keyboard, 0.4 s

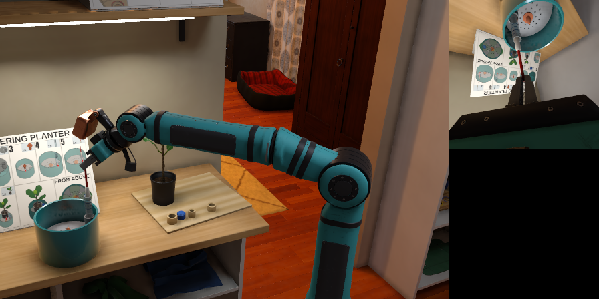R -368 645 1244, -70 67 22, -30 0 -95, 5. Camera 1779, 2 42 91, 100 -4 0

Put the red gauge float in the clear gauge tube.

> f53 s1 x5
